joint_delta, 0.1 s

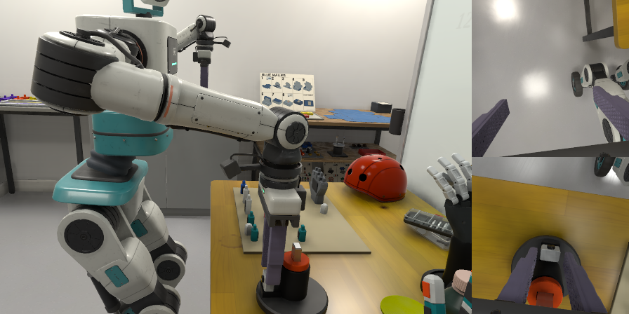R joints 72 85 -88 106 -96 76 21, 373 -458 65, 0 0 -100, -1 100 0, 40. L joints 107 102 -74 139 -66 113 -138, 220 380 275, 0 0 -100, 0 -100 0, 128. Torso joints 331. Base. Camera 265 -973 432, 7 95 -29, 100 -5 5

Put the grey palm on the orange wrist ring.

R534506540518523570496506 L500500500500500500499500 B500500500
